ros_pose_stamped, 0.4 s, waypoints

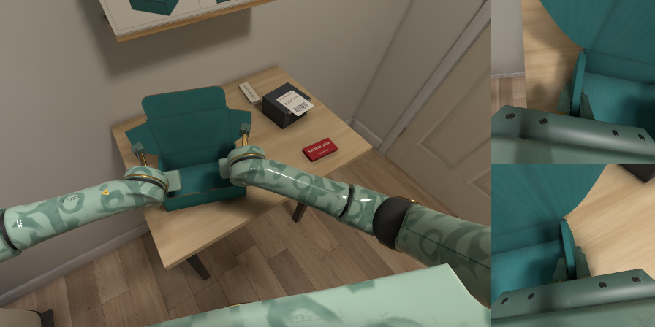R 505 -62 29, 60 2 -80, 4 -100 0, 10. L 491 147 24, 58 4 -81, 3 -100 -3, 10. Base. Head -10 55. Camera 115 -14 596, 56 -10 -82, -18 -98 0
right_pose: {position: {x: 0.5054, y: -0.0620, z: 0.0294}, orientation: {x: -0.948, y: -0.018, z: -0.317, w: 0.007}}
right_gripper: {position: 0.0103}
left_pose: {position: {x: 0.4914, y: 0.1470, z: 0.0236}, orientation: {x: -0.952, y: -0.008, z: -0.306, w: 0.019}}
left_gripper: {position: 0.0099}
base: {forward: 0.0000, left: 0.0000, turn_left: 0.000}
head: {pan: -0.182, tilt: 0.966}

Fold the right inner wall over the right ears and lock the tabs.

right_pose: {position: {x: 0.5077, y: -0.0618, z: 0.0066}, orientation: {x: -0.948, y: -0.016, z: -0.319, w: 0.005}}
right_gripper: {position: 0.0077}
left_pose: {position: {x: 0.4918, y: 0.1467, z: 0.0120}, orientation: {x: -0.947, y: -0.005, z: -0.319, w: 0.022}}
left_gripper: {position: 0.0089}
base: {forward: 0.0000, left: 0.0001, turn_left: 0.001}
head: {pan: -0.184, tilt: 0.965}
